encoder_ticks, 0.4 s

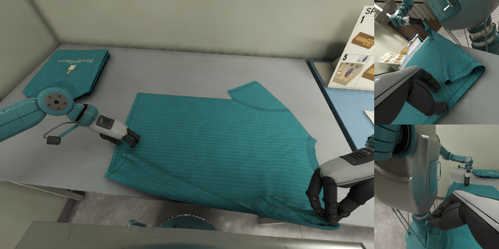R joints 60 93 -62 135 133 -77 -34, 198 -262 157, -64 4 -77, 14 99 -6, 0, tips 14 40 125, 21 46 124, 5 50 126. L joints 47 66 -53 114 98 -61 -62, 394 229 17, 5 -3 -100, 6 100 -3, 35, tips 15 -21 124, 21 -72 125, 4 -72 125. Torso joints 251. Base. Head 3 56. Camera 162 4 493, 56 3 -83, 5 -100 0
2731,3101,1348,3581,3566,1171,1662,0,14,40,125,21,46,124,5,50,126,2578,2794,1440,3342,3168,1354,1344,35,15,-21,124,21,-72,125,4,-72,125,251,0,0,2048,2084,2685

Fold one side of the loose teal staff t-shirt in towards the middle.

2744,3088,1365,3567,3576,1152,1674,0,20,78,105,18,25,112,5,36,118,2589,2799,1449,3349,3177,1341,1353,39,16,-18,124,21,-72,125,5,-71,125,251,0,0,2048,2085,2685
